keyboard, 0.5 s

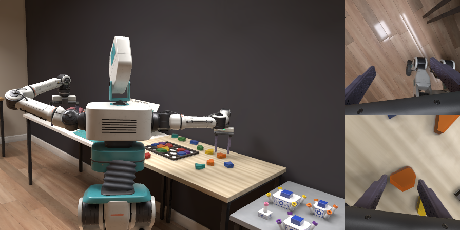R 367 609 1979, 0 100 0, -99 0 13, 72. L -623 429 1789, 0 100 0, 92 0 40, 128. Base. Camera 656, 1 19 98, 100 -5 0

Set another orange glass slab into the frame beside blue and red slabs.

R> f18
